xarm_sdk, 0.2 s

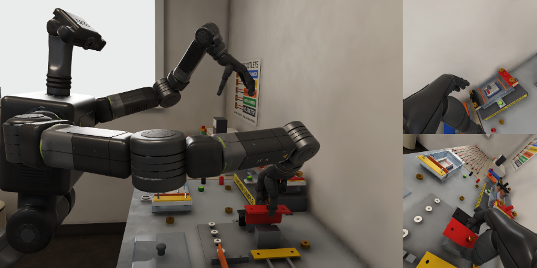R 598 -211 112, 0 0 -100, 0 100 0, 37, tips 15 21 124, 24 73 125, 6 73 125, -10 41 57, -22 41 51. L 587 144 386, 0 0 -100, -100 0 0, 96, tips 15 12 123, 21 -106 124, 4 -106 125, -13 -107 122, -28 -104 102. Base. Camera 326 -903 442, 13 97 -19, 99 -13 3
right.set_servo_cartesian([597.9, -211.5, 112.2, -179.8, 0.2, -179.8])
right.set_gripper_position(330)
right.move_thumb(14.9, 21.1, 124.3)
right.move_index(24.0, 73.4, 125.3)
right.move_middle(6.1, 73.5, 125.4)
right.move_ring(-9.8, 40.9, 57.1)
right.move_little(-21.6, 40.7, 51.5)
left.set_servo_cartesian([587.1, 144.0, 385.9, -180.0, 0.1, -90.0])
left.set_gripper_position(850)
left.move_thumb(15.1, 12.0, 123.1)
left.move_index(21.1, -105.7, 124.2)
left.move_middle(4.0, -106.2, 125.3)
left.move_ring(-12.5, -106.9, 121.5)
left.move_little(-28.1, -104.4, 102.2)
base.move(0.0, 0.0, 0.0)

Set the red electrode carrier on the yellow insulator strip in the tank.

right.set_servo_cartesian([573.6, -189.7, 154.9, -179.8, 0.2, -179.8])
right.set_gripper_position(198)
right.move_thumb(15.9, 41.1, 119.3)
right.move_index(23.0, 63.4, 123.3)
right.move_middle(6.1, 63.5, 122.4)
right.move_ring(-9.8, 41.9, 56.1)
right.move_little(-21.5, 41.5, 51.0)
left.set_servo_cartesian([587.3, 144.1, 386.1, -180.0, 0.1, -90.0])
base.move(-0.1, 0.2, 0.0)
